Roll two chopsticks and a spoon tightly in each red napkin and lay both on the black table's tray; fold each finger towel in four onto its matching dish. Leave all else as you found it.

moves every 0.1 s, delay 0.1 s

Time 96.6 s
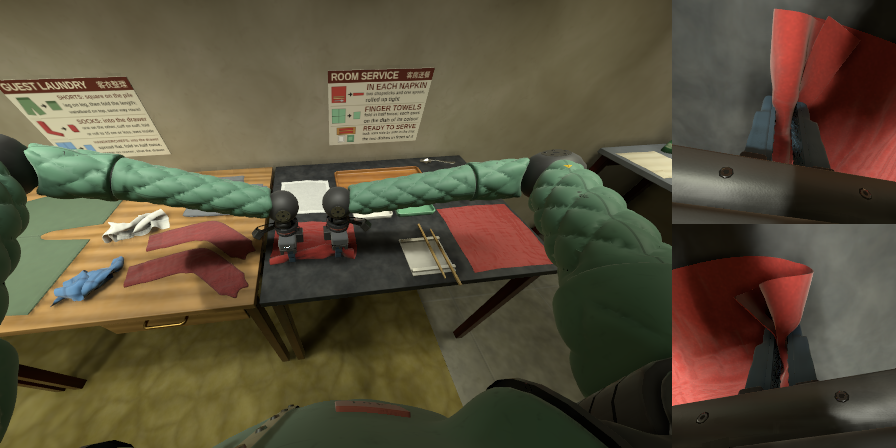C546 R507655363501600491510491401008e629571356 L469655359501600491489509599016e359548329 E493546

R499497499489500499500 L501496499489501498500
R499497500489500499500 L501497499488501498500e507507506
R499497500488500499500 L501497499488501499500
R499496500488500499500 L501497499488501499500
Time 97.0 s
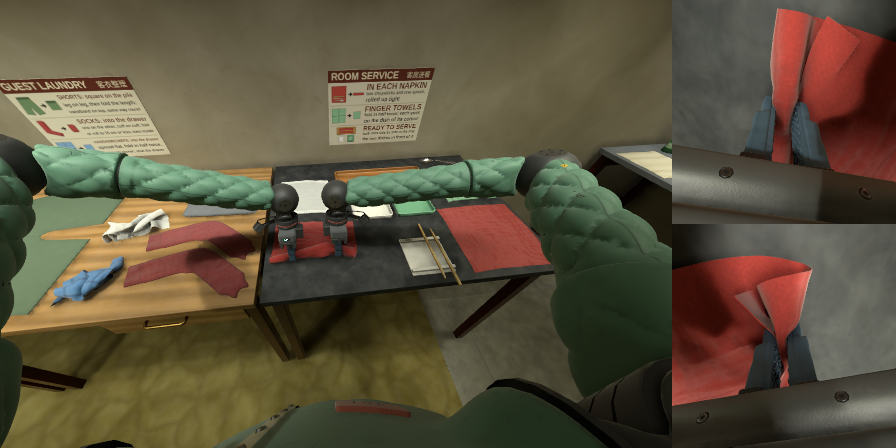C546 R507655363503597476510476403008e627572357 L469655359503597476490525596016e361550330 E493546

R499497499489500499500 L501498499489501498500
R499497499489500499500 L500497499489501498500
R499498499489500499500 L500496499489501498500
R500497500489500499500 L501496500489501499500
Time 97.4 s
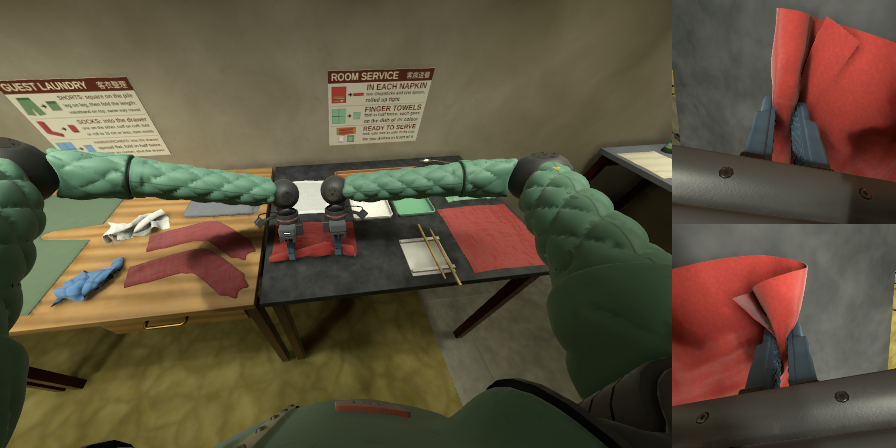C546 R507654363504592461509460409008e625574357 L469654359504592461490539591016e362553331 E493546

R500497500489500499500 L501497499488501499500
R499497500488500499500 L501498499488501498500e510513507
R499498499488500499500 L500497499489500498500
R499497499489500499500e488508504 L500497499489500499500
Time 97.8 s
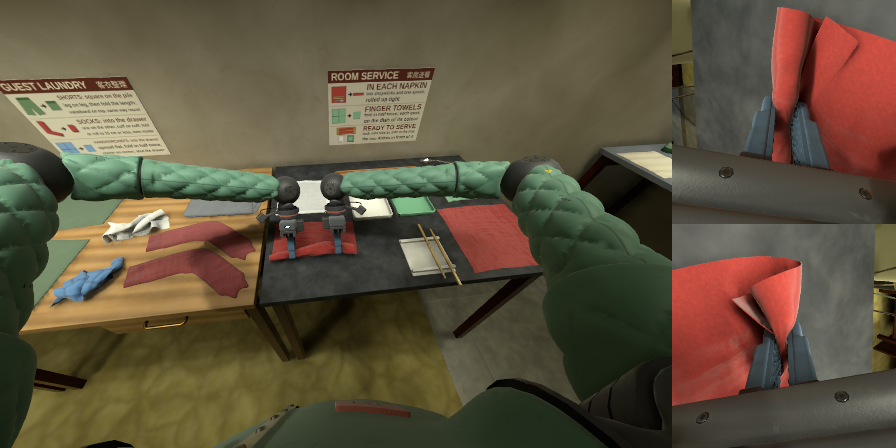C546 R507653364506584446509446417008e622576358 L469653360505584446491554584016e365556333 E493546

R499497499489500499500 L500496499489501499500
R499497500489500499500 L500497499489501498500
R500498499489500499500 L501498500489501498500
R500497500489500499500 L501498500489500498500
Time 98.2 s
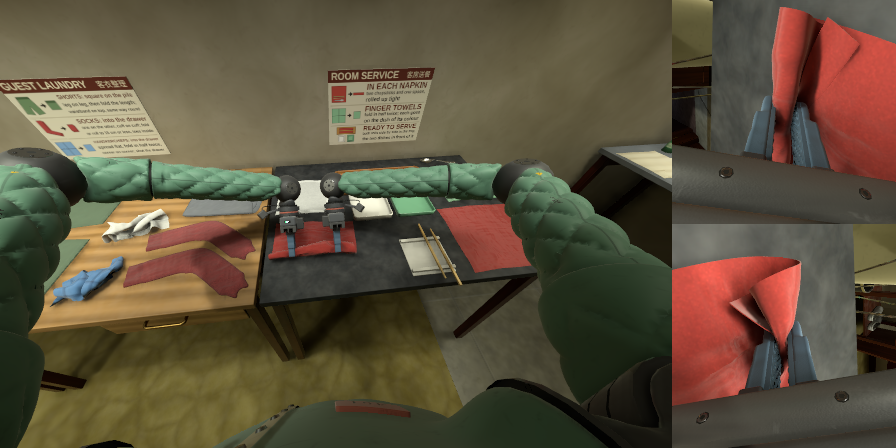C546 R507652364507574433508433426008e619579359 L469653360507575434492567574016e367559334 E493546

R499498500490500499500 L500498499490500498500e512512507
R499498499491500499500 L500498499491500499500
R500499499493500499500 L500497499493501499500
R500499499496500500500 L501498499495501499500
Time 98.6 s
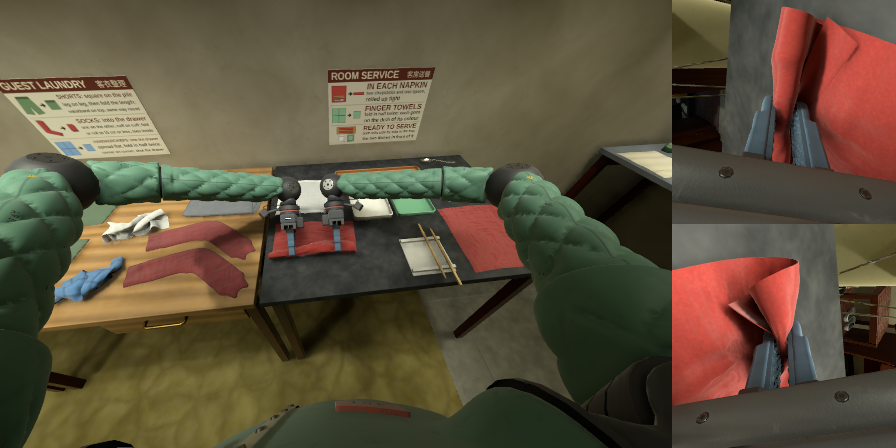C546 R507652364508564424507423436008e616582359 L469652360508564424493577564016e370563336 E493546

R500498499498500500500
hold
R499499499 L500498499
hold
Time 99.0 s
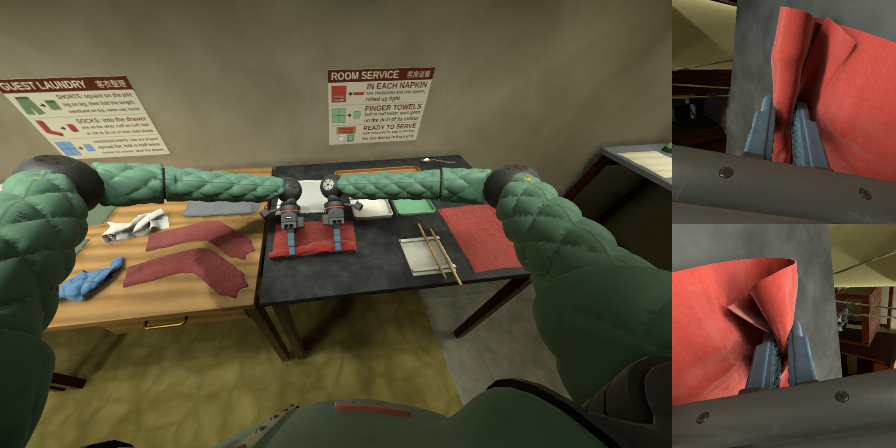C546 R507651364508562422506421439008e615583359 L470652360508562422494579562016e371564336 E493546

hold
hold
hold
hold
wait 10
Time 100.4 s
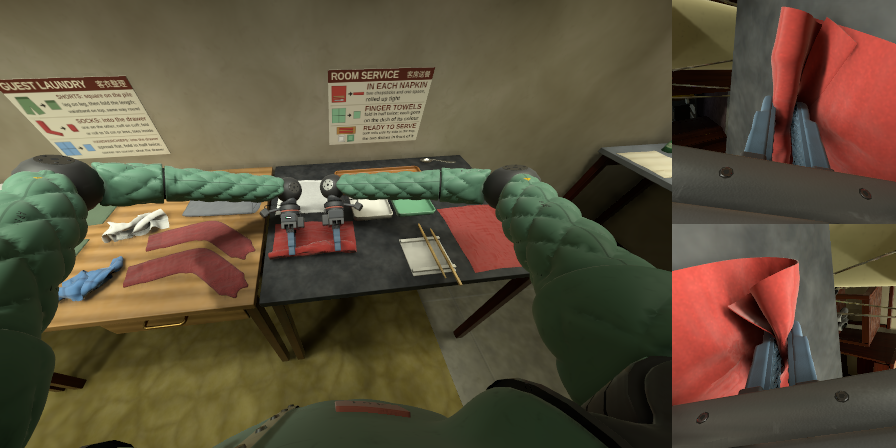C546 R507652364508562422506421439008e615583359 L469652360508562422493579562016e371564336 E493546

hold
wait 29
R500498498500500500507
R500497497500500500513
R500496497
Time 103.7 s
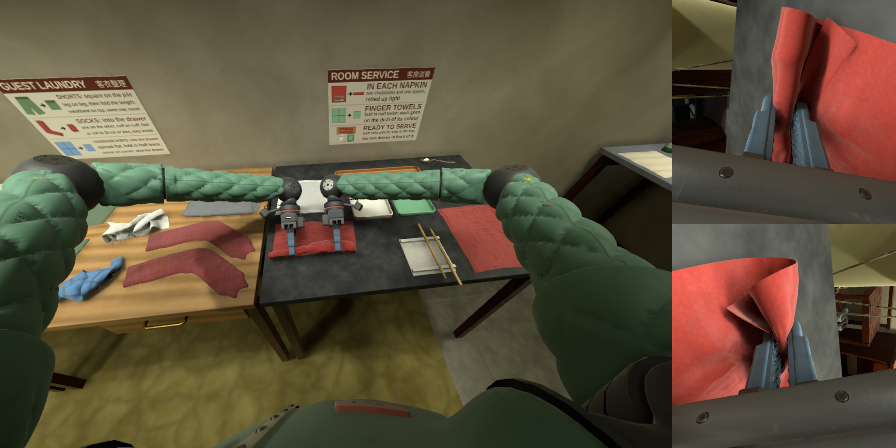C546 R507651364508562422506421439009e615583359 L469652360508562422494578562016e371564336 E493546

R500495497500499500510e496498502 L500499499500500500497
R500495497 L500499499500500500497
R500496497 L500499499500500500497
L500498499500500499497
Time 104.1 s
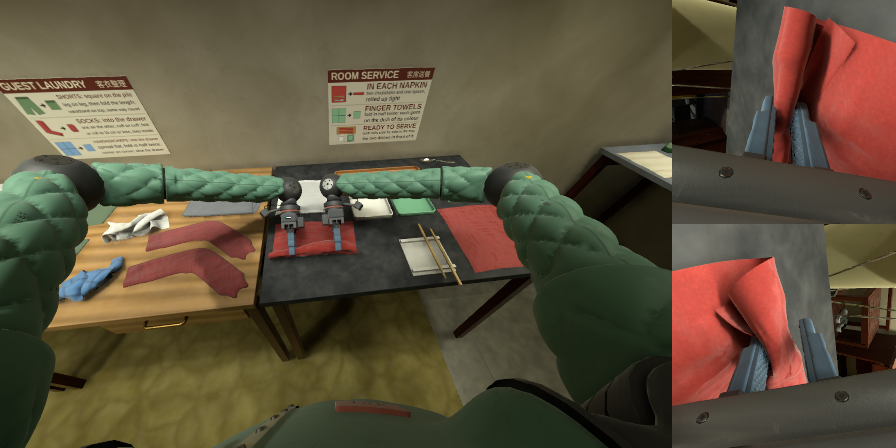C546 R507650363509562422507421439029e616582360 L469652360507562422494579562015e371564336 E493546

hold
L500499499500500500500
L500499499
hold
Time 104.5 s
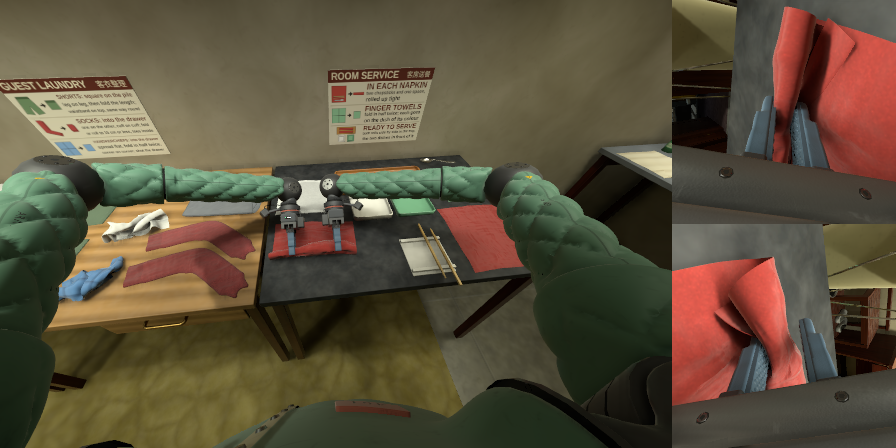C546 R507650363509562422507421439029e616582360 L469652360508562422494579561015e371564336 E493546

hold
hold
R500496501503500500503
R500493504506501501507
R499489509509501501500
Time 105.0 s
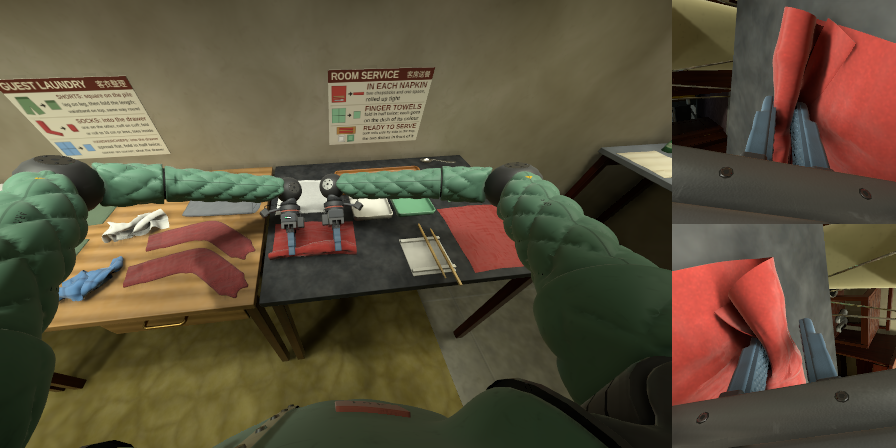C546 R507650363509562422507422438029e616582359 L469652360508562422494579561015e371564336 E493546

R499487511511500501506
R497485510514500502500
R497485507516500502503
R496489502516500502500e505484501
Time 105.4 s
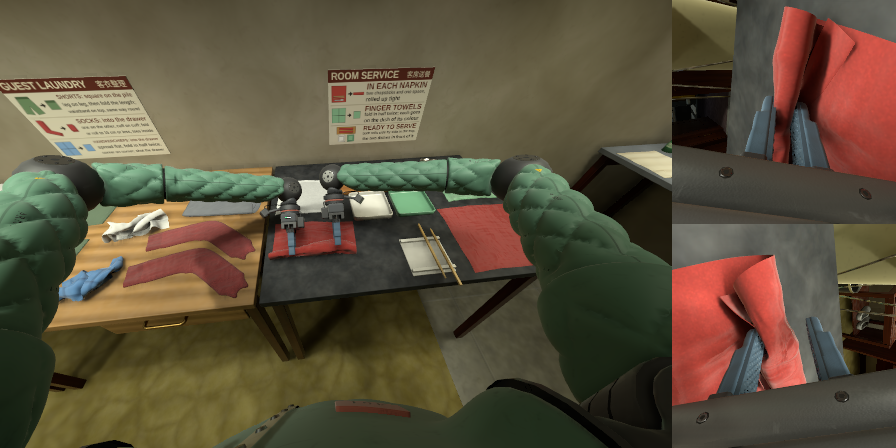C546 R507645367507574433508433427041e618576360 L469652360508562422494579561015e371564336 E493546

R496492500517500502500
R496494498516500502500
R497494497517500502505
R497495496516500501500
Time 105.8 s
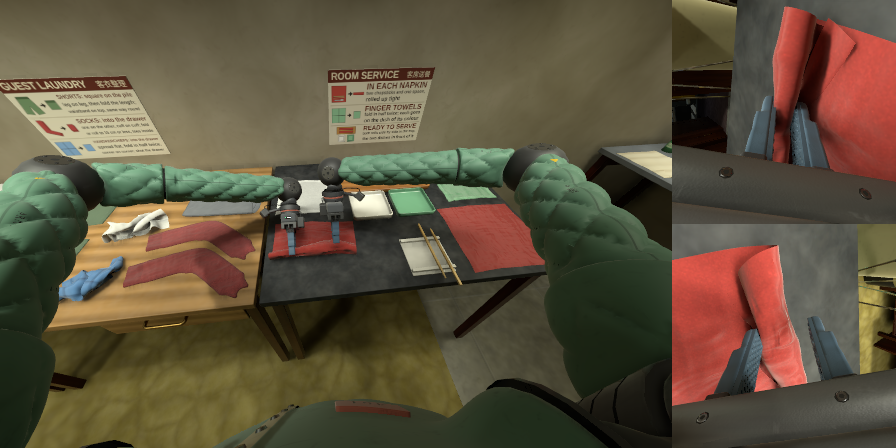C546 R505642368505588452509452413044e622569359 L469652360508562422494579561015e371564336 E493546

R496495495516501501500
R495495494516500502500
R495495494517500502505e503491500
R496496494517500502500e499491501
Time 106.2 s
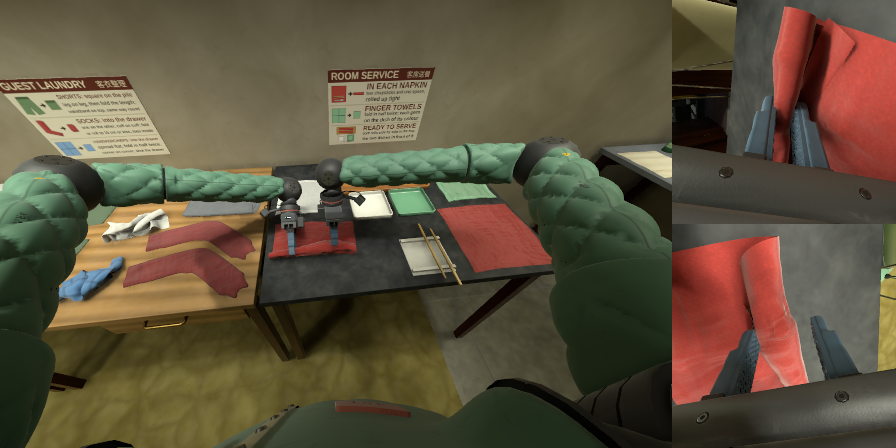C546 R504640366503596474510473404049e624566359 L469652360508562422494579561015e371564336 E493546

R496496495517500502500
R496497494516500502500
R496497494516500502500
R496498494517500501500
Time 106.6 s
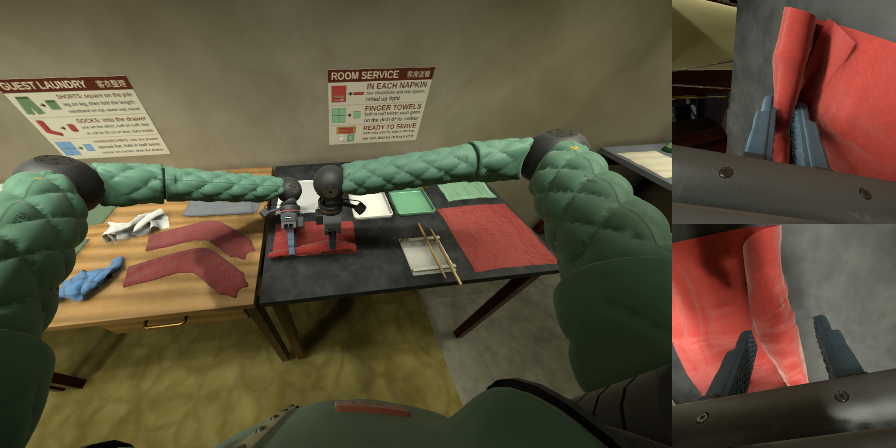C546 R502639365500600497510497401054e625562359 L469652360508562422494579561015e371564336 E493546

R496499494517500501500
R496500493516500502500
R497500493516500502500
R497500493517500502500e492503503
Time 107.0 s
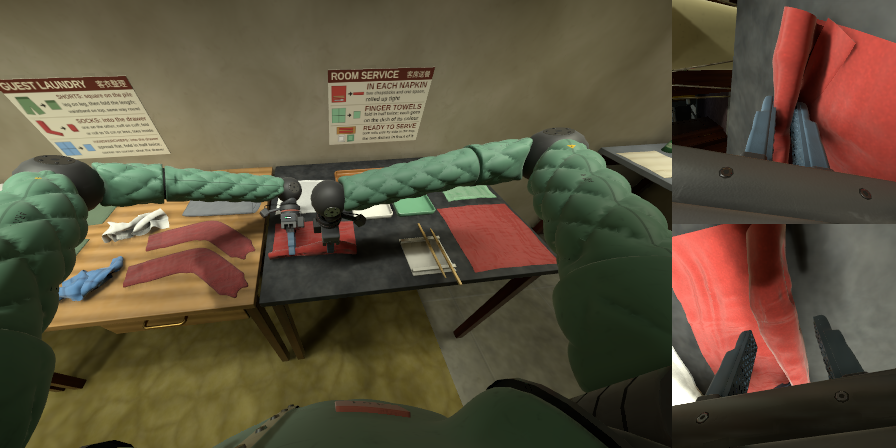C546 R500639362498598521510521403054e624561359 L469652360508562422494579561015e371564337 E493546

R497500493517500501500
R496500493516500501500
R496501493516500502500
R497500494515500502500
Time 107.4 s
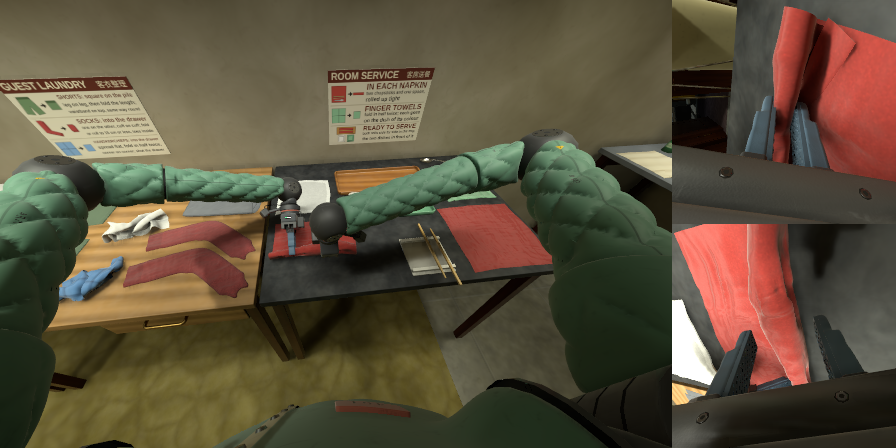C546 R499640360496590543509543410054e621563361 L469652360508562422494579561015e371564337 E493546

R498500494513500501500
R498500495510500501500
R499500496507500501500
R499499498
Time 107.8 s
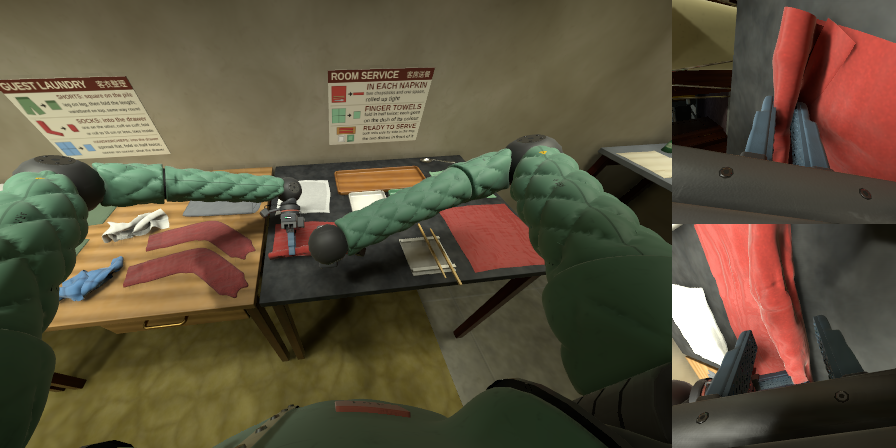C546 R498640358494581559508559420054e617567362 L469652360508562422494579561015e371564337 E493546

hold
hold
hold
R500500500
R500502501501500500503 L500498499
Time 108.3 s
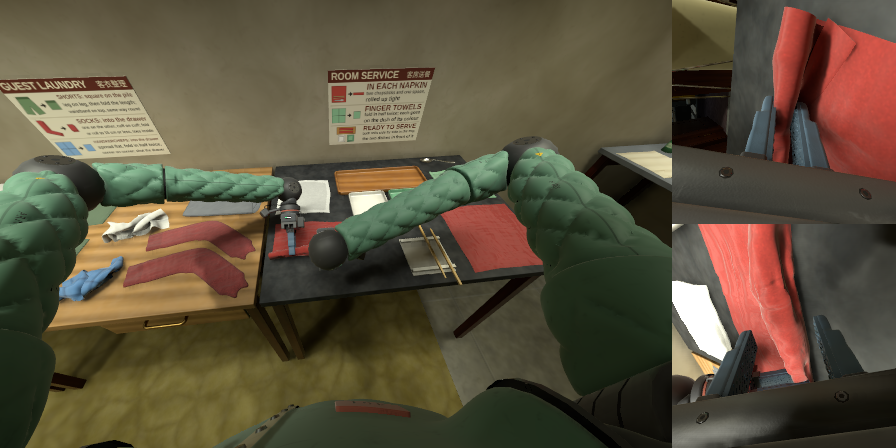C546 R498641358493579561508562422054e616567362 L469652360508562422494579561015e371564337 E493546

R500504503 L501497498
R500505504500500500504e501499500 L501496497
R500507505 L500496497
R499508505 L500496497
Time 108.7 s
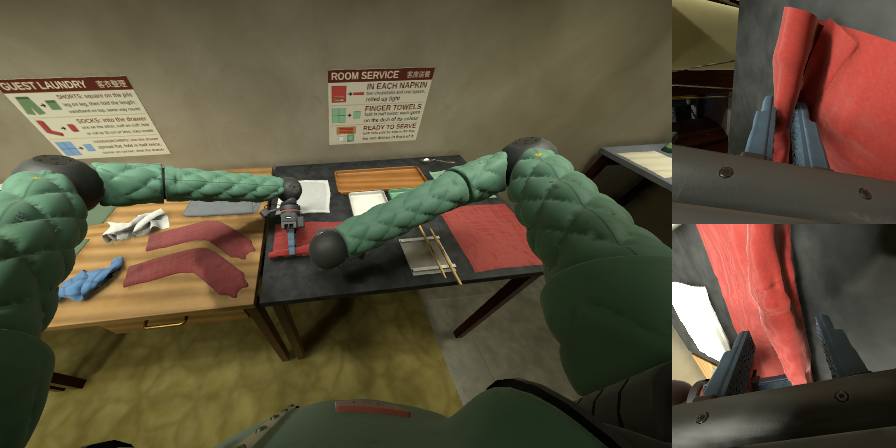C546 R498643360493579562508562422058e616568362 L470651359508562422494579561015e371564337 E493546

R499508505 L500496497500499500500
R500507506500500499504 L501495497
R500507505 L501495497
R499506504 L501496497
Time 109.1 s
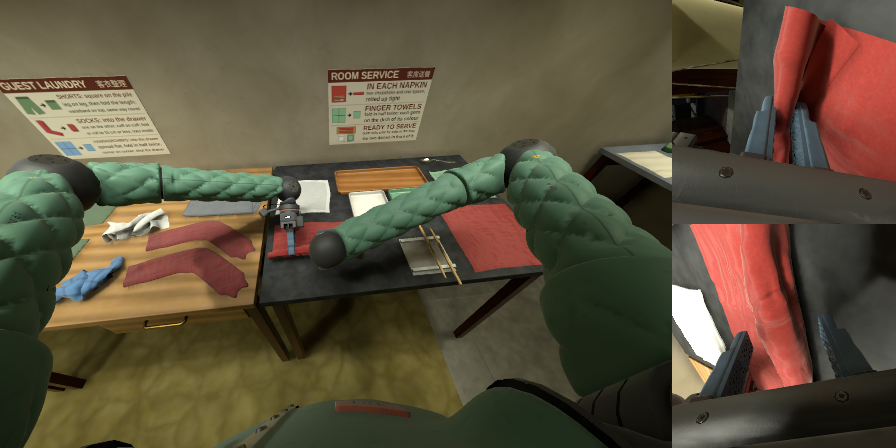C546 R497646363494579561508562422062e616569362 L470650359508562422493579561015e370564336 E493546

R500505502 L500497498
R500503502 L500497498
hold
hold
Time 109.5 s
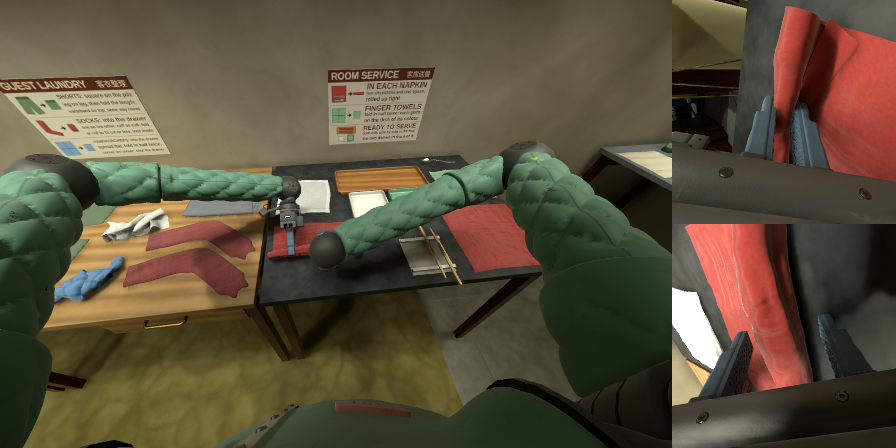C546 R497649364494579561508562422062e616570362 L470649358508562422493579561015e370563336 E493546

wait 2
R500499499500499500494
R499500499500499501486
R500500500
R500500500500500500492
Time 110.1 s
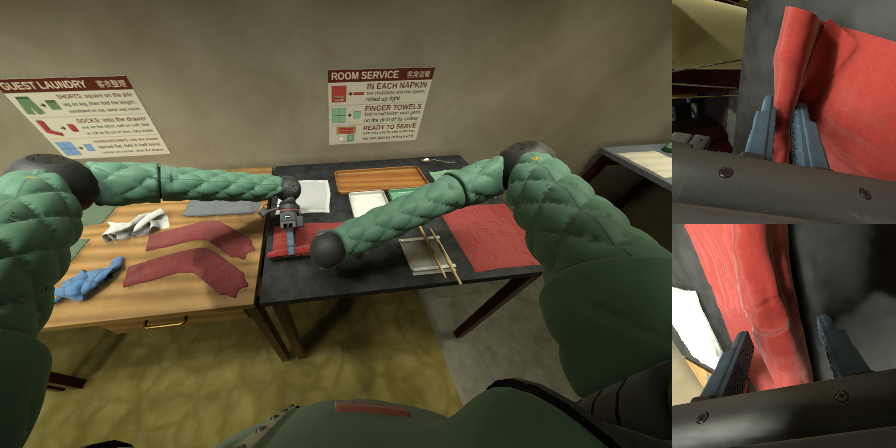C546 R497649364493579561509562422049e617570362 L470649358508562422493579561015e370563336 E493546

R500500500
R500500500500500500490
R500500500500500500490
R500501501
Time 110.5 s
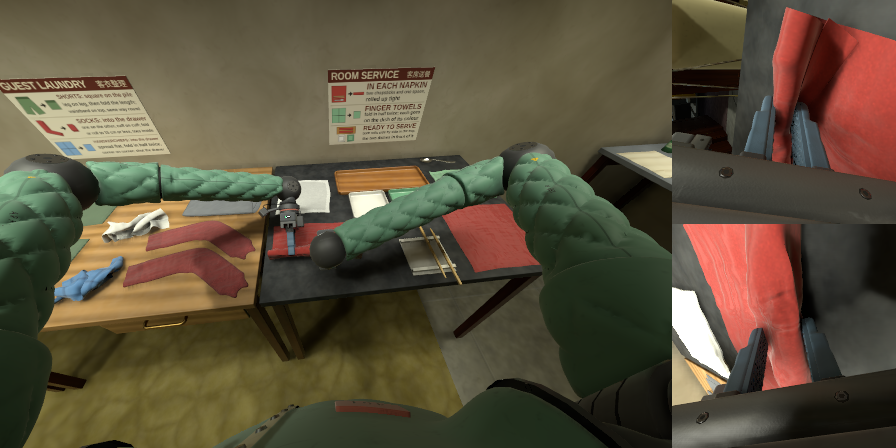C546 R497649364493579561509562422032e617570362 L470649358508562422493579561016e370563336 E493546

hold
hold
hold
R500499499500500500503
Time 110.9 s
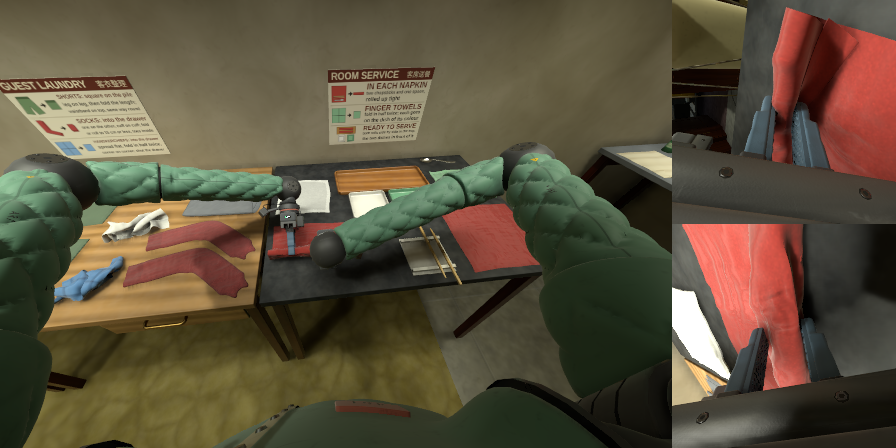C546 R497650365493579561509562422032e617570362 L470649358508562422492579561016e370563336 E493546

hold
R500499499500500500497
hold
hold
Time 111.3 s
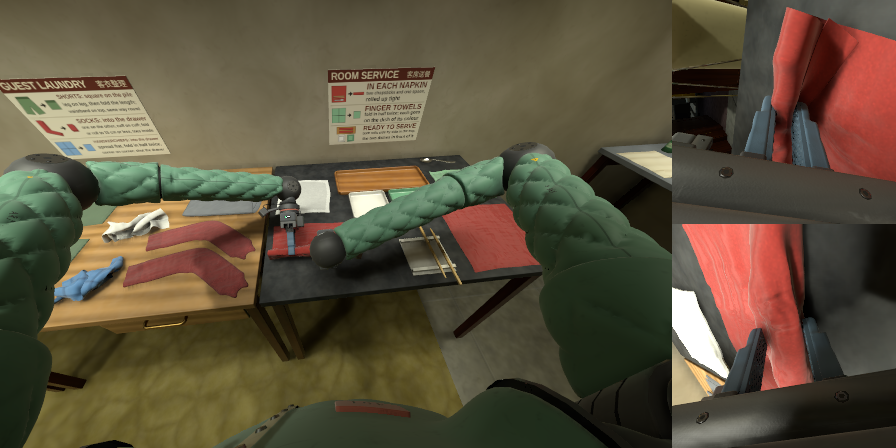C546 R497650365493579561509561422034e617570362 L470649358508562422493579561016e370563336 E493546

R500500499500500500497
hold
R500500500500500500497
R500499500
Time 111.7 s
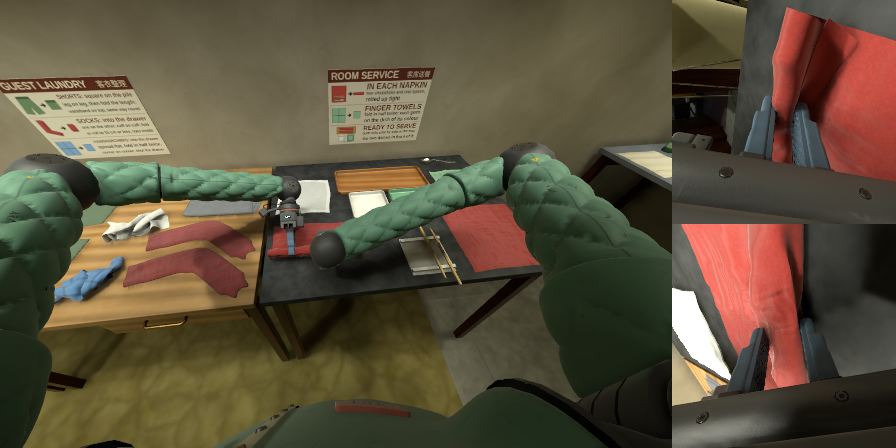C546 R497650364493579561509561422028e617571362 L470649358508562422492579561016e370563336 E493546

R500499500500500500497
hold
R500500499500500500497
hold
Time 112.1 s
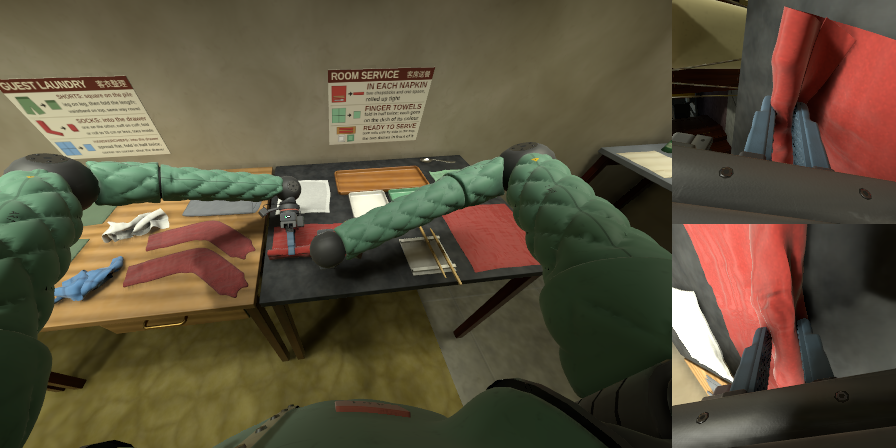C546 R497650365493579561509561422023e617571362 L470649358508562422492579561016e370563336 E493546

R500500499500500500497
hold
R500499500500500500497
hold
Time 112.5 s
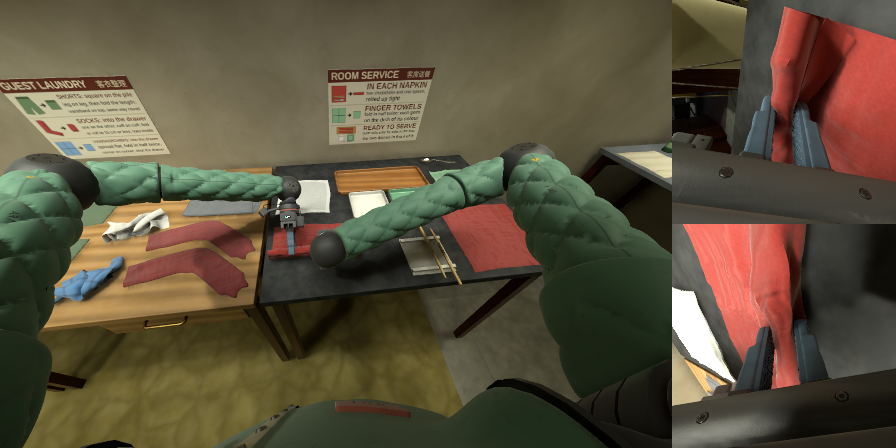C546 R497650365493579561509561422017e617571362 L470649358508562422492579561016e370563336 E493546

R500499500500500500497
R500500499
R500500499500500500497
hold
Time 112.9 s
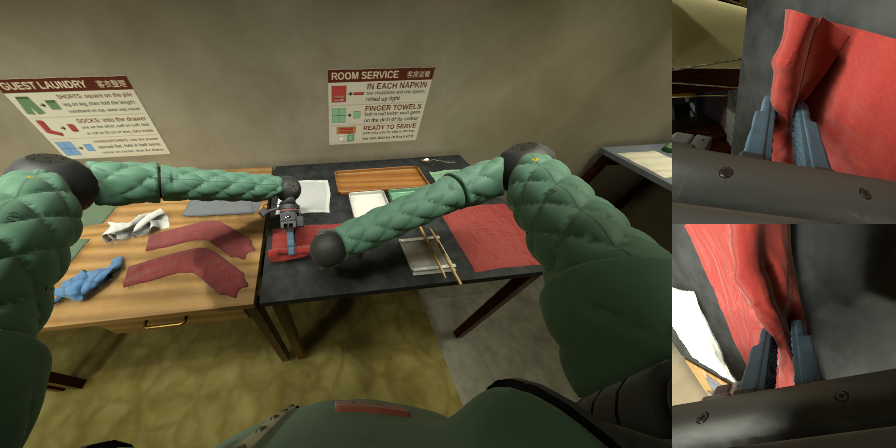C546 R497650365493579561509561422012e617571362 L470649358508562422492579561016e370563336 E493546

R500499500501500500497
hold
hold
hold
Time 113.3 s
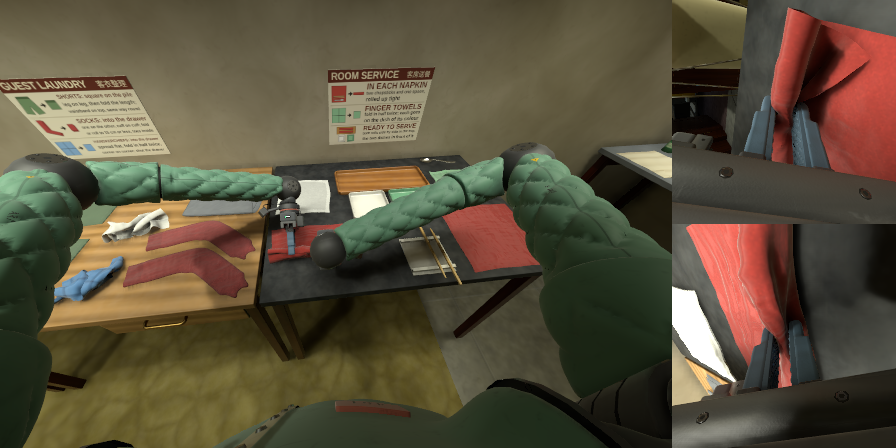C546 R497650365493578562509562422011e617571362 L470649358508562422492579561016e370563336 E493546

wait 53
L501498498500501499510
L501497497500501499513
L501496496
R500500499500501500497 L500495496500501498518
L500495497
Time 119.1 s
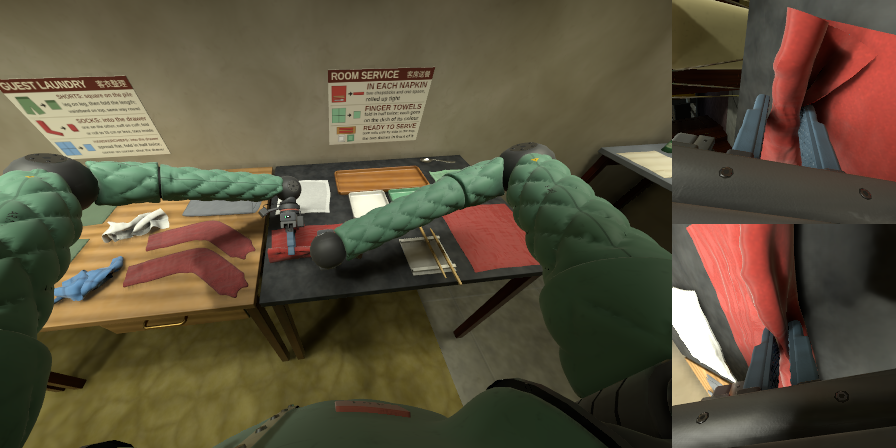C546 R497650365493578562509562422010e617571362 L470649358508562422493579561029e369563336 E493546

R500499499 L500496497
hold
hold
hold
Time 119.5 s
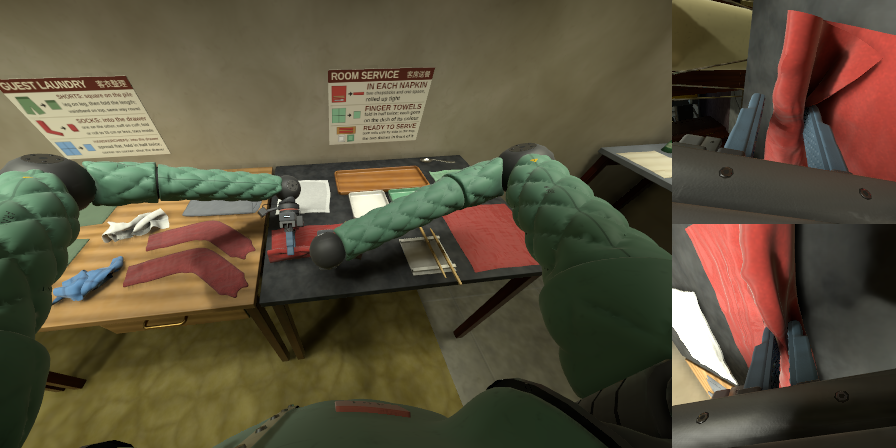C546 R497650365493579562508562422010e617571362 L470648357508562422494579561036e369563335 E493546

hold
hold
hold
hold
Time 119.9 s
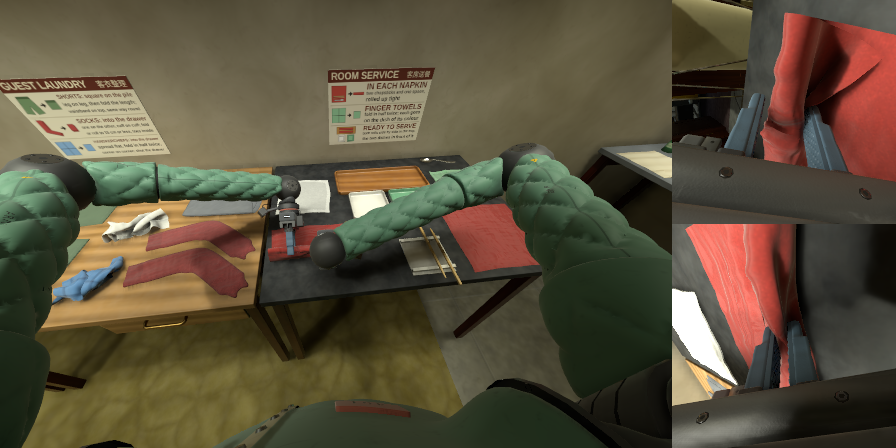C546 R497650365493579562508562422009e617571362 L470648357508562422495579561036e369563335 E493546

L500496502503500500500
L500493505505500501506e502492502
L499489509509500501500e503487503
L499487511511500502510
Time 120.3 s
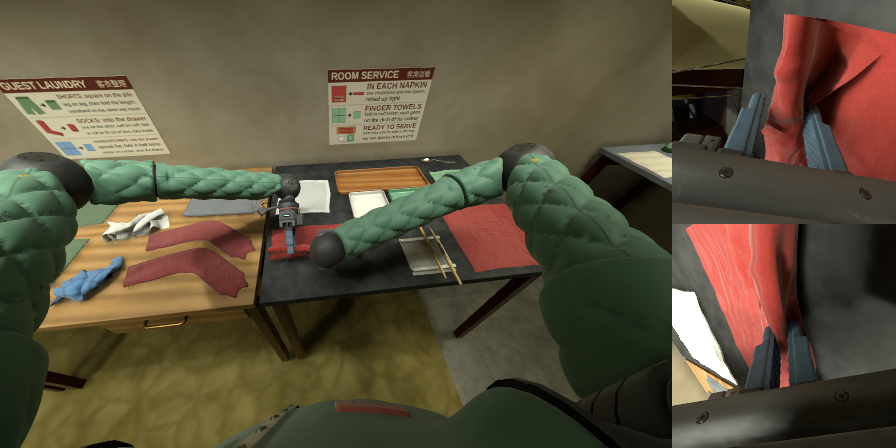C546 R497650365493579562508562422009e617571362 L470647358508564424494577564036e368561335 E493546

L498485511514499502500
L498485509516499502500
L498489504517500502500
L499493500516500502503e493484495
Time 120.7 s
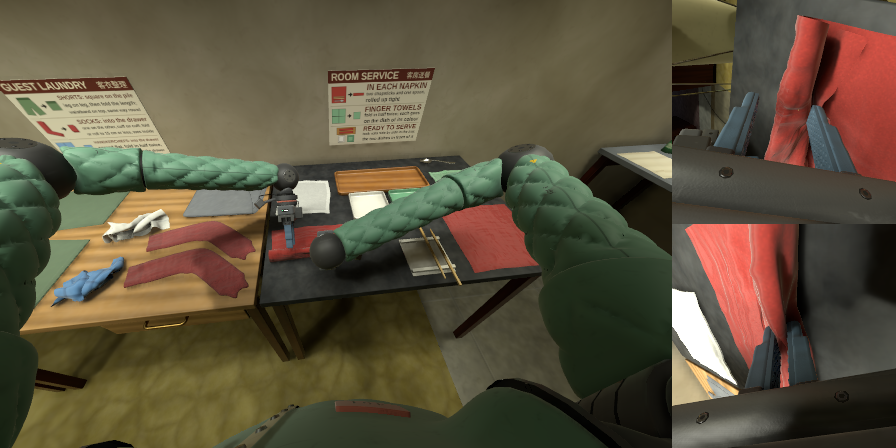C546 R497651365493579562508562422008e616571362 L469642362507578437492563577046e365554333 E493546

L499495497516500502500e492485494
L500495497517500502500e494486495
L500496496517500502500e493488494
L499495495517500501504e494488494
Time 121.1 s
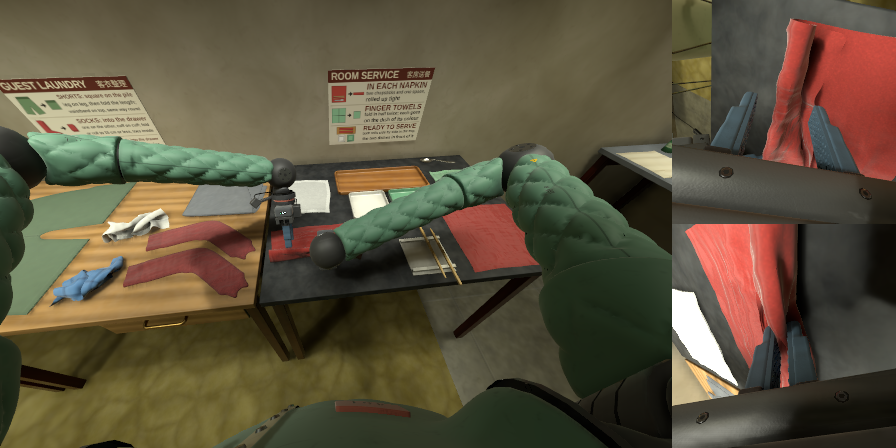C546 R497650365493579561508562422008e617571362 L469640362504590457490543590049e361546330 E493546

L499496495516500501500
L499495496516500502500
L499498495517500502500
L499498495517500502500
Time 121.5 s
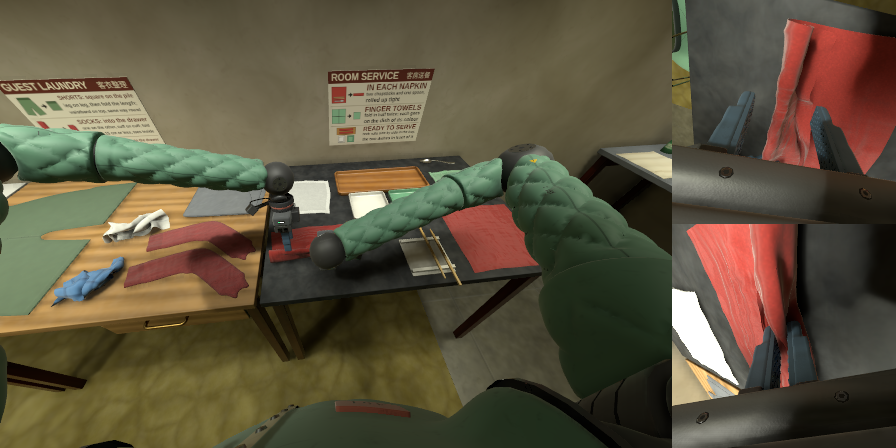C546 R497651365493579562508562422008e617571362 L468639361502598479490521597053e358540327 E493546

L499498494516500502500
L499498494516500502503e497494497
L499499494517500502500e499495498
L500500493517500502500
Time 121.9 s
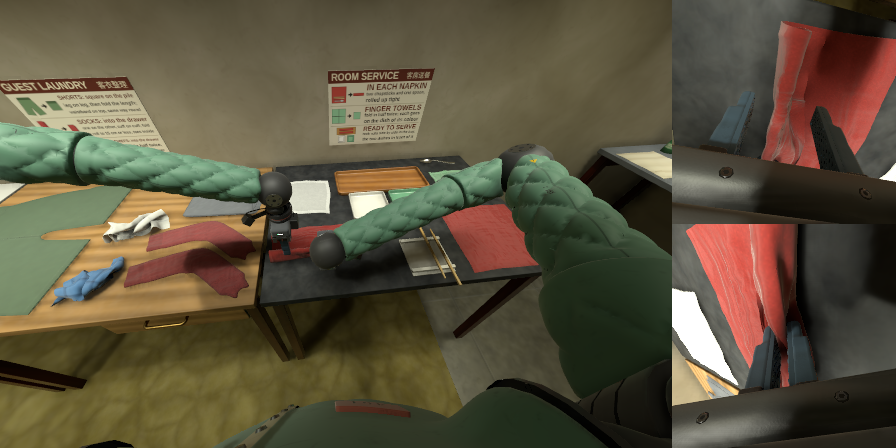C546 R497650365493579562508562422008e617571362 L467639359500600503490497599053e355537325 E493546

L500501493516500502500
L500501493516500502500
L500501493516500502500
L499502493517500502500
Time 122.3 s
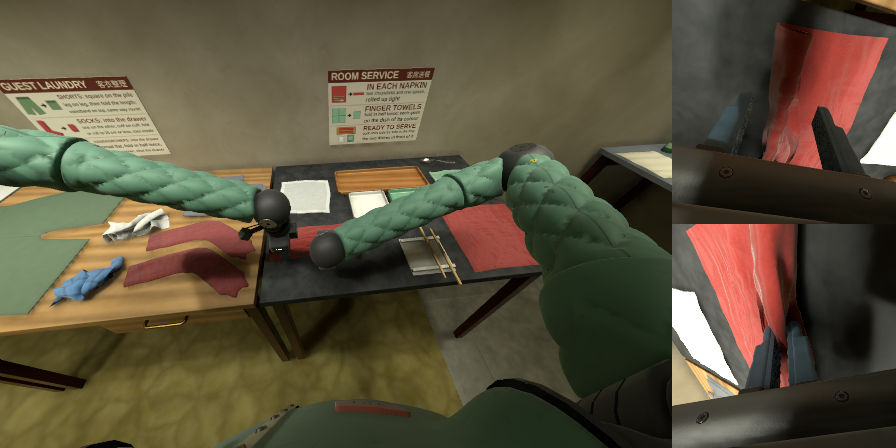C546 R497650365493579562508562422008e617571362 L467639357497596526490474596056e355536324 E493546

L499502493517500502500e501512503
L500502493516500501500e503511504
L501500493515500501500e505512505
L500500494513500501500
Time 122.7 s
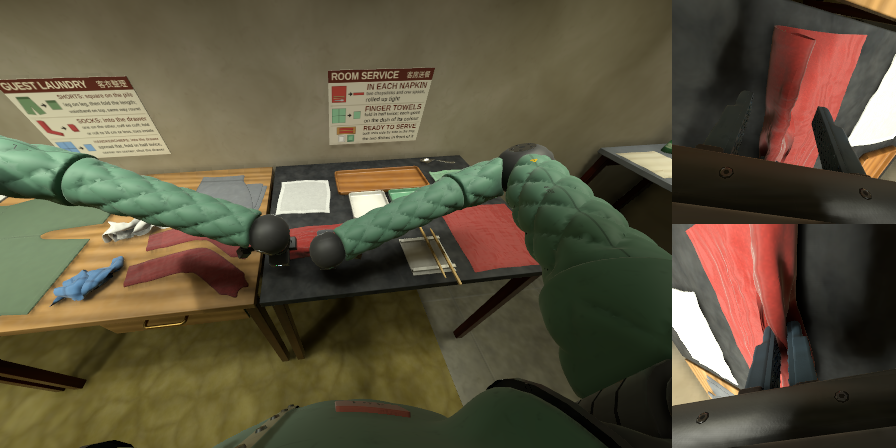C546 R497650365494579562508562422008e617571362 L467640355495588548491452587056e355540325 E493546

L500501495510500502500
L500500497507500501500
L501499498
L500499499
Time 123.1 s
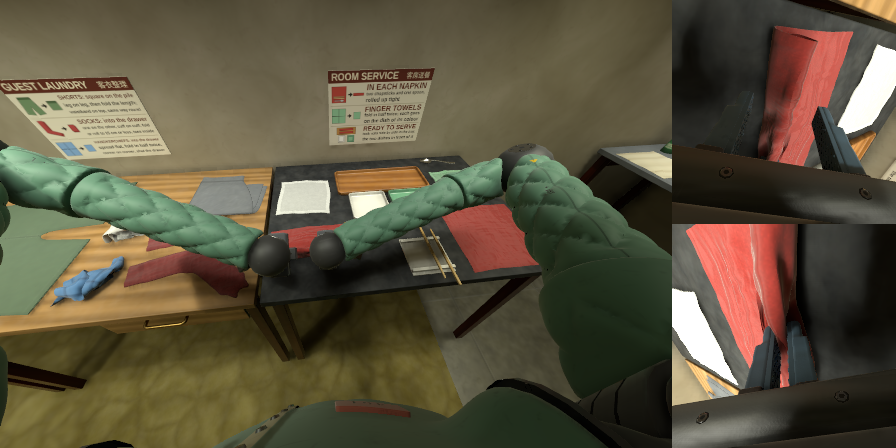C546 R497650365494579562508562422008e617571362 L467641353494579560492439579056e356545327 E493546

hold
hold
R500498499498500500500 L500499500499500500500
R500498499496500500500 L500498501497500500500
R500499499494500499500 L500498502495500500500
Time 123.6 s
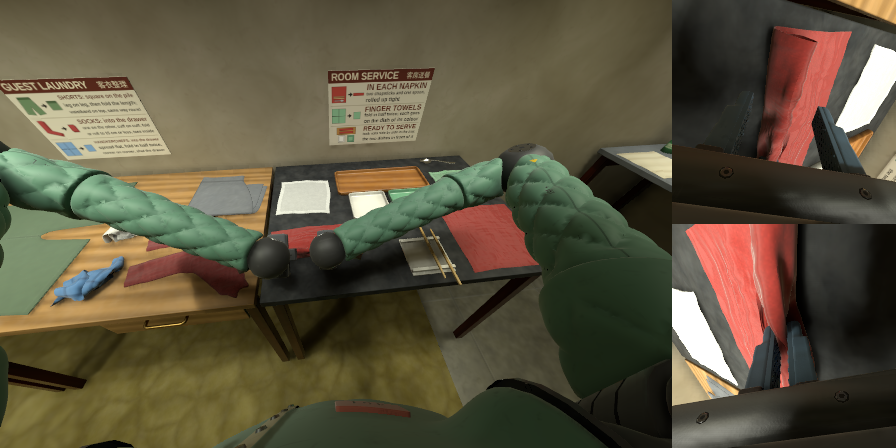C546 R497650365494579561508561421008e617571362 L466641353494579561491439579056e356546326 E493546

R501499499493500499500 L500497503493500500503
R501498499491500499500 L500497504491500499500
R501498500489500499500e504491500 L500496504489500499500
R500499499489500499500 L500496504488500499500
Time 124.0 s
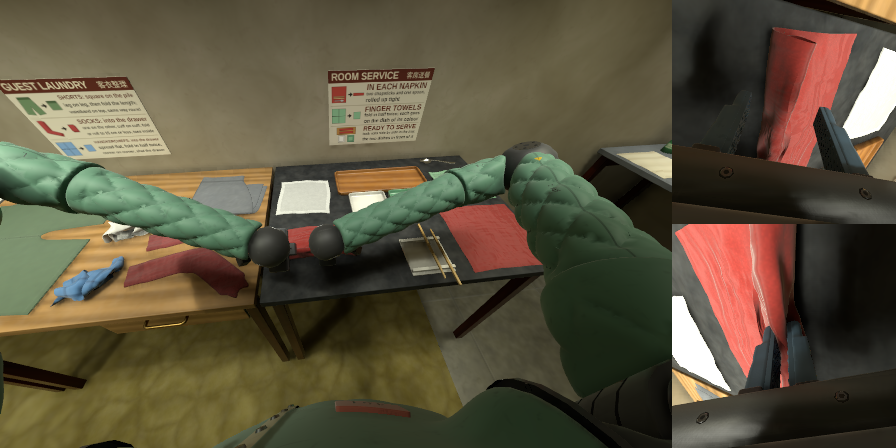C546 R497650365495585552509553416008e618570362 L466641354494585553491447584059e355543325 E493546

R500498499489500499500 L500497505489500499500
R500498499489500499500 L500497505489500499500e502489500
R501498500488500499500 L500498505489500499500
R501499499488500499500 L501498504489500499500
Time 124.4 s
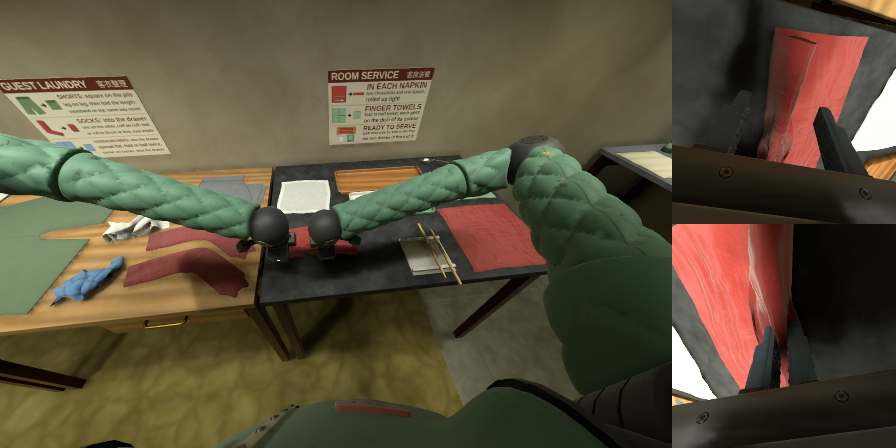C546 R497650365496592538510538408008e619566362 L466639357496592539490461592059e354538324 E493546

R500499499489500499500 L500500504489500499500
R500499499489500499500 L500500505489500499500
R500499499489500499500 L499500505489500499503
R500499499489500499500 L500500505488500499500
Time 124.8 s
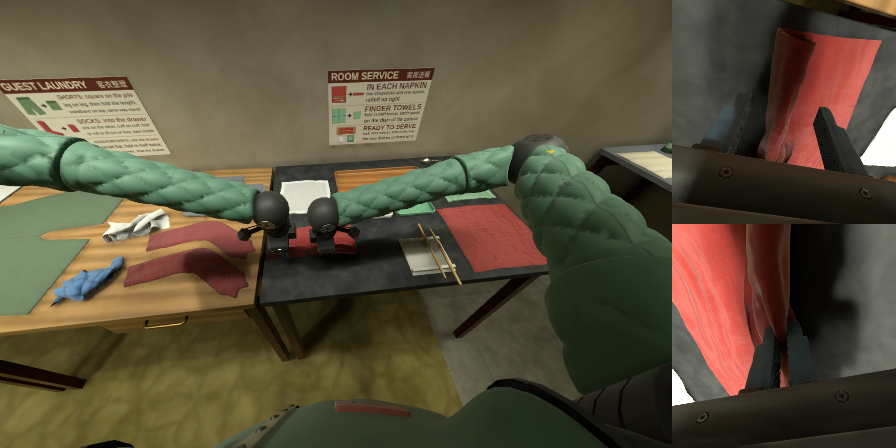C546 R497650365498597523510523403008e620565362 L466640359497597524490476597059e355535324 E493546

R500499499489500499500 L500501504489500499500
R501499499490500499497 L500502503490500499500
R501499499491500499500 L500501503491500499500
R500499499493500500500 L500499503493500499500
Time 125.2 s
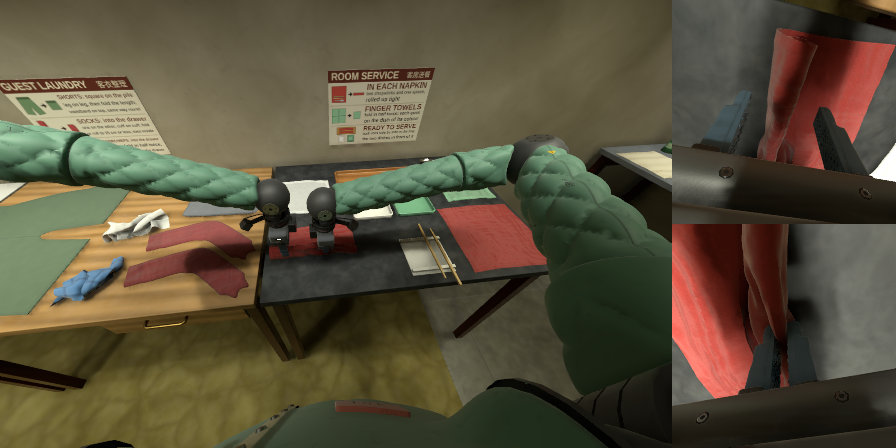C546 R497650365499600507511507401008e620566361 L466641361499600508490492599060e355536324 E493546

R500499499495500500500 L500499501496500499500
L500499500498500500500
hold
hold
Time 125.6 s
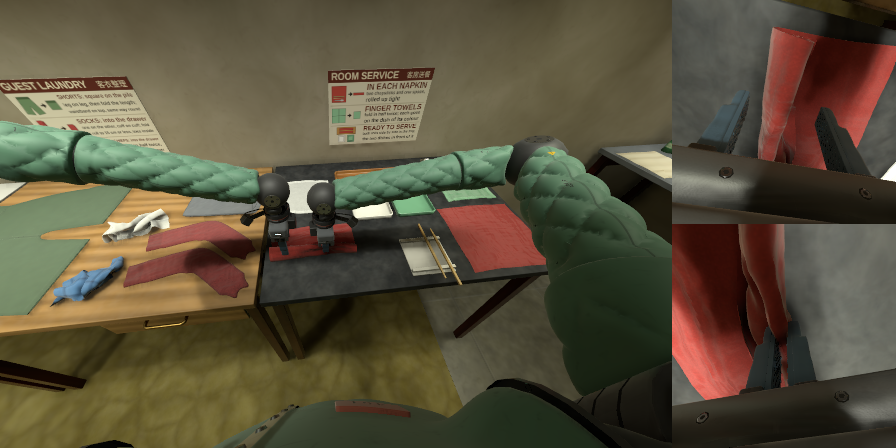C546 R497650365500600500511500401007e620566361 L465641362500600500489500599062e356536325 E493546

hold
hold
hold
hold
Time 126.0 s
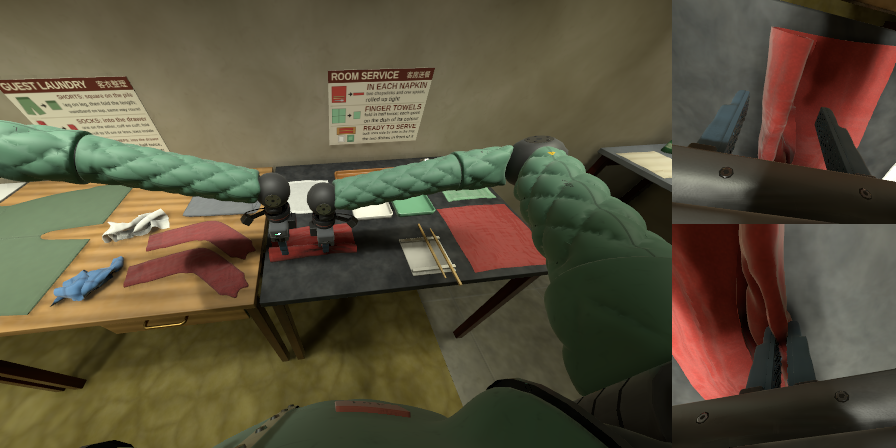C546 R497650365500600500511500401007e620566361 L465641362499600500490500599062e356536325 E493546

hold
hold
hold
hold
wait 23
